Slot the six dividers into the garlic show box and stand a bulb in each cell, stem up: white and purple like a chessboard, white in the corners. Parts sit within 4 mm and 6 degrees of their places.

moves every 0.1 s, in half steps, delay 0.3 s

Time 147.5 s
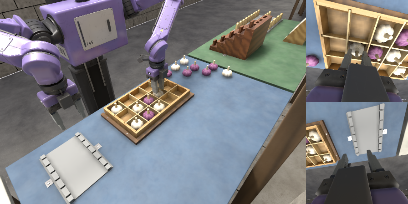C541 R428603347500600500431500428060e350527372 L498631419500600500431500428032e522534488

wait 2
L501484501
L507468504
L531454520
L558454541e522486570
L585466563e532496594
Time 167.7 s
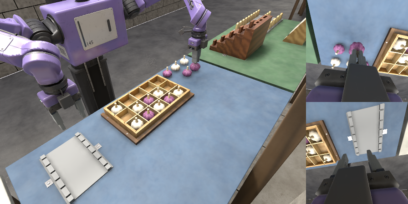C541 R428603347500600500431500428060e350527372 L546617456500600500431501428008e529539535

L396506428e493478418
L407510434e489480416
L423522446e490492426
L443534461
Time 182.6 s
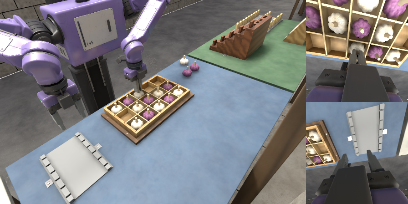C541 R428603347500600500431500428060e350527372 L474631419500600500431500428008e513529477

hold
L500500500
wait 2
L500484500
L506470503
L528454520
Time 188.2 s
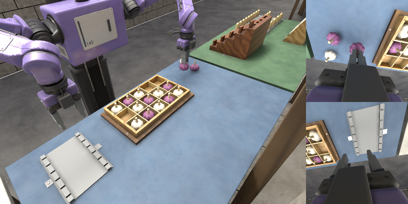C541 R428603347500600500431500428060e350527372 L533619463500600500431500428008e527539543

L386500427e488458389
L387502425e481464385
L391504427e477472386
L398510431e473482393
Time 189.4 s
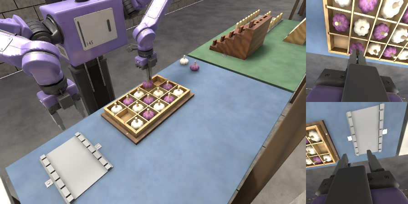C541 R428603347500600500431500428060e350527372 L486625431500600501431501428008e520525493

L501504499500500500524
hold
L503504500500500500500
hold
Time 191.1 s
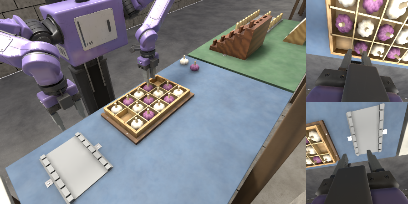C541 R428603346500600500431500428060e350527372 L489624436500600500431500428032e523525499

L584502608e501552654
L584502608e489570657
L584500611e475590656
L582500609e463630655
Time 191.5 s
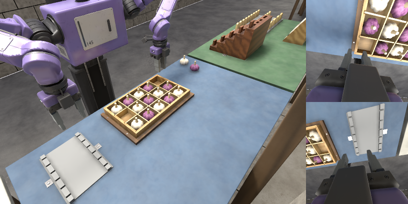C541 R428603347500600500431500428060e350527372 L504622454500600499431499428032e527529525

L574502598e453672633
L565504585e444698598
L562504579e436680564
L567506585e428636549
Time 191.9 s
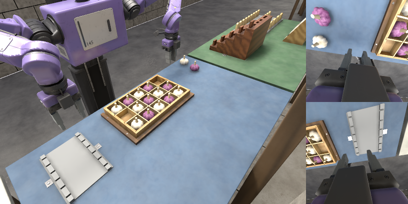C541 R428603347500600500431500428060e350527372 L519622473500600499431499427032e523545554

L569508589e428598538
L562512585
L549516569
L533518546
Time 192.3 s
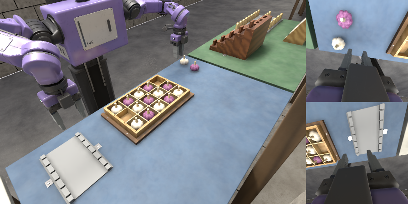C541 R428603347500600500431500428060e350528372 L530622487499600499431498428032e512577569

L518516524
L510510510
L503506503
hold
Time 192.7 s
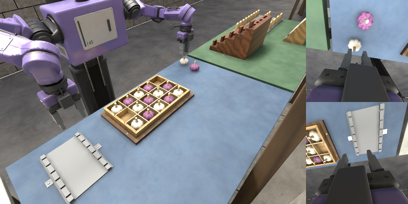C541 R428603347500600500431500428060e350527372 L539624499499600499431499428032e503587573

hold
hold
L500508500
L499516499
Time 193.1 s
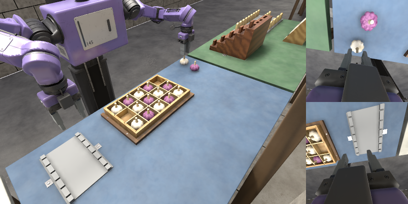C541 R428603347500600500431500428060e350527372 L540626501500600500431500428032e502588573

L497526500e490522498
L497532500
L499528499
L499520499
hold
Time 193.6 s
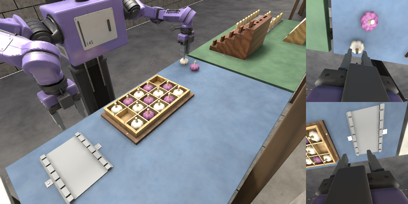C541 R428603347500600500431500428060e350527372 L540628500500600500431500428032e501589573

hold
hold
L500500500500500500475
hold
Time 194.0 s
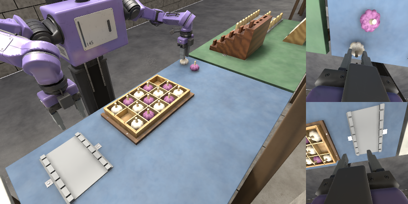C541 R428603347500600500431500428060e350528372 L540632500500600500431500428032e500592573

hold
hold
hold
L500500500500500500497
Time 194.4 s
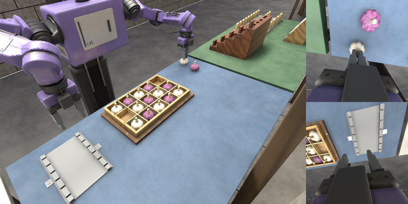C541 R428603347500600500431500428060e350528372 L540632500500600500431500428008e500592573

L500498500
L500486500
L499468499
L492440488
L479422473e538446497
L459426445e554430487
L441448421e567414472
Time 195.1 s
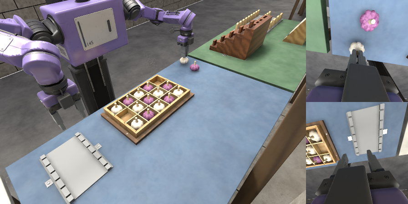C541 R428603347500600500431500428060e350528372 L540629500500600500431500427008e501591573

L429472405
L424488398
L423496399
L423500399e556324391
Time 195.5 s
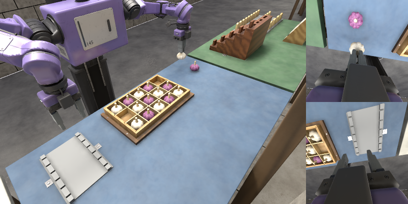C541 R428603347500600500431500428060e350527372 L532618490500600500431500428008e510579571

L423502396e542356371
L422502395
L422502395
L423502396e509434359
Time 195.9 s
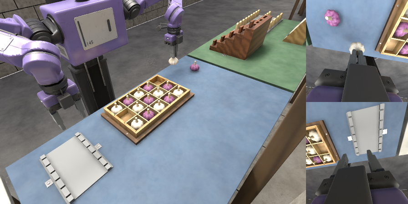C541 R428603347500600500431500428060e350527372 L519617473501600501431501427008e523548557

L429508405e503458370
L438516418e498476385
L453530440e499494409
L470542457
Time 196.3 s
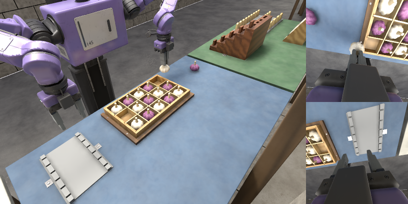C541 R428603347500600500431500428060e350527372 L506617455500600501431501428008e527530531

L484554477
L495556489
L500546497
L501532499
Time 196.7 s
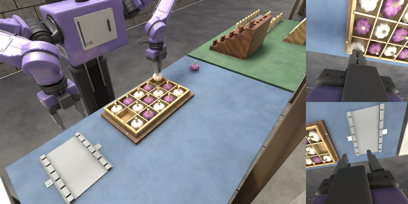C541 R428603347500600500431500428060e350527372 L498623444500600501431501428008e526527513

L501518501
L500508500499500499524
hold
L500502500500500500500
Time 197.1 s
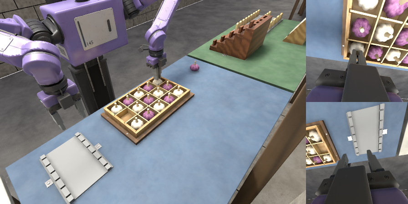C541 R428603347500600500431500428060e350527372 L497630443500600500431500428008e527530508

hold
hold
hold
L500486500e501500510
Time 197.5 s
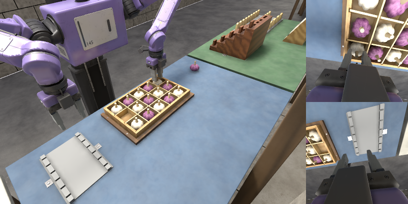C541 R428603347500600500431500428060e350527372 L497631443500600500431500428032e527531507

L506470503
L528456518
L553452535
L577464554e508512606
L593478566e507530615
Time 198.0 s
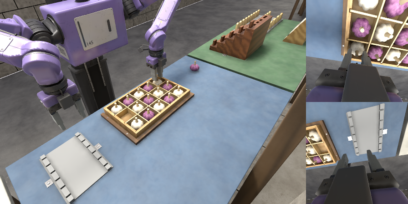C541 R428603347500600500431500428060e350528372 L497629444500600500431500428032e527531509

L600492570e505542615
L603498570e498546607
L603502570e492550599
L604502572
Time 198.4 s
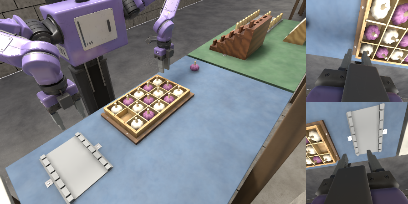C541 R428603347500600500431500428060e350528372 L509622451500600500431500428032e528532525

L604502572
L604502572
L598504567
L591506563
